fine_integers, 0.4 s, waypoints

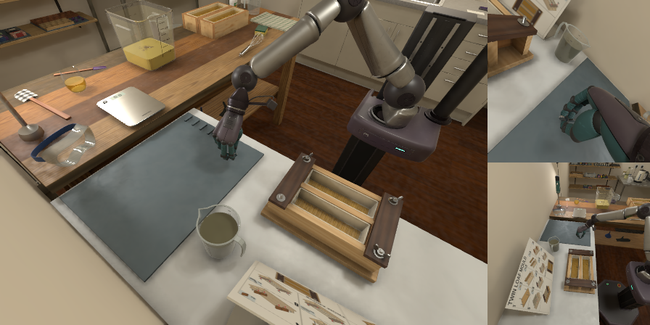R 528 -361 58, 0 1 -100, 98 21 0, 7, tips 15 35 124, 25 56 125, 6 58 125, -10 42 56, -22 42 51. Base. Camera 946 -46 625, -55 -35 -76, -59 81 5
52830,-36087,5837,-19721,-24369,-17,655,1539,3507,12392,2451,5551,12534,636,5774,12505,-1002,4220,5599,-2199,4191,5081,0,0,0

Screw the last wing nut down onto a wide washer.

54304,-31309,14837,-19836,-24272,21,0,1648,4824,11991,2205,4858,12289,539,5071,12162,-954,4097,5701,-2164,4192,5067,6,-20,0
